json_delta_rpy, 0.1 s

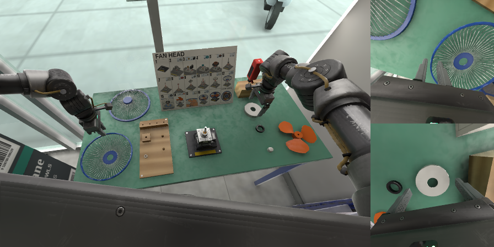R 677 -314 52, 0 0 -100, 96 26 0, 110. L 425 434 70, 0 0 -100, -91 -41 0, 24. Camera 119 8 696, 53 6 -85, 11 -99 0

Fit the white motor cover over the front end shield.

{}
